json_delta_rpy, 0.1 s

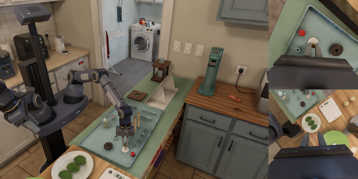R 474 -418 1297, 19 34 -92, 86 -50 0, 31. L 655 -22 922, 10 -17 -98, -87 -50 0, 12. Base. Camera 1093 -720 1817, -41 75 -51, 87 49 2

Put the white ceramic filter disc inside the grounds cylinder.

{"left": {"position": {"x": 0.0, "y": 0.0, "z": 13.0}, "grip": 0.07}}
